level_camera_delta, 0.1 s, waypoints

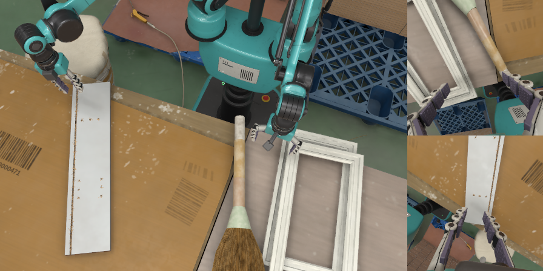R -419 1090 689, 15 99 2, -99 15 2, 40. L 253 1138 504, 0 100 0, -92 0 38, 116. Camera 1320, 2 90 43, 100 -2 0

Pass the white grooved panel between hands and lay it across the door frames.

R464510445499489496500 L500500500
